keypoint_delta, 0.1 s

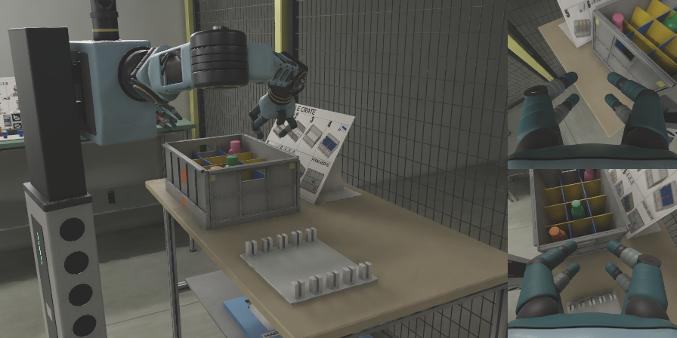R 37 244 1252, -16 70 70, 98 0 22, 40, tips 19 -28 131, 19 28 131, -19 28 131, -19 -28 131. L -301 321 1792, 76 64 -12, -15 0 -99, 40, tips 19 28 131, 19 -28 131, -19 -28 131, -19 28 131. Base. Camera 525, -1 27 96, 100 2 0

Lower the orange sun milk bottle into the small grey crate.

R507498493501501502510501501t500499500i500500500m500500500r500501500 L500500500499500495501500504t500501500i500500500m500500500r500501500 B500500500
